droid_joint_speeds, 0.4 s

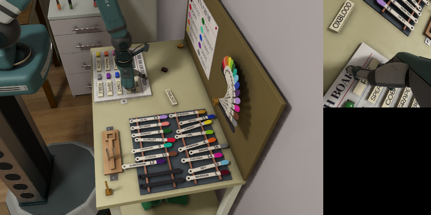R joints -9 39 128 12 104, 431 85 825, 6 60 -80, -7 -80 -60, 0, tips 77 32 110, 21 47 120, 5 40 64. Torso joints 675. Base. Camera 444 -781 1633, 9 66 -75, 99 -12 2

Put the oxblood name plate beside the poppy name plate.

[0.20, 0.01, -0.27, 0.26, -0.48, 1.00, -0.028, 0.019, 0.007, 0.000, 0.000, 0.000, 0.000, 0.000, 0.000, 0.000, 0.000, 0.000, 0.000]
